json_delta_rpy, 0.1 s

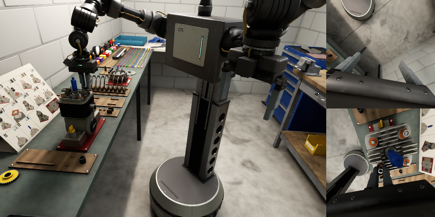R 586 -182 1065, 0 0 -100, 72 -69 0, 12. L 440 485 1226, 0 0 -100, 0 100 0, 110. Base. Camera 866 689 1442, -57 -66 -49, -77 63 5

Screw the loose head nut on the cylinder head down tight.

{"right": {"position": {"x": -0.4, "y": 0.7, "z": 0.0}, "rotation": {"roll": 0.1, "pitch": 0.0, "yaw": -12.4}, "grip": 0.00}}
